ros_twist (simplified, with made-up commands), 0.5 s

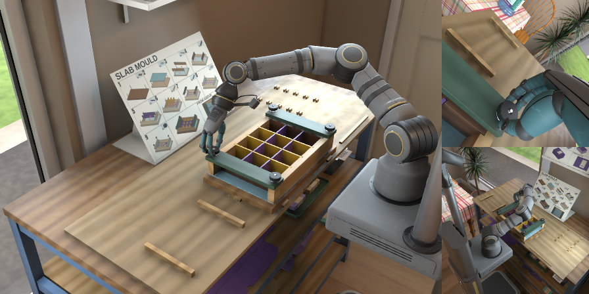R 508 236 116, 1 0 -100, 3 100 0, 20, tips 12 22 104, 21 55 106, 5 54 105. Base. Camera -197 1109 879, 51 -65 -56, -79 -61 -1

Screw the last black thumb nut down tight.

twist: {linear: {x: 0.001, y: 0.002, z: 0.000}, angular: {x: 0.00, y: 0.00, z: -0.61}}
gripper: {position: 0.005}
thumb: {thumb_x: 0.002, thumb_y: 0.000, thumb_z: 0.000}
index: {index_x: 0.000, index_y: 0.000, index_z: 0.000}
middle: {middle_x: 0.000, middle_y: 0.000, middle_z: 0.000}
cmd_vel: {linear: {x: 0.000, y: 0.000}, angular: {z: 0.000}}
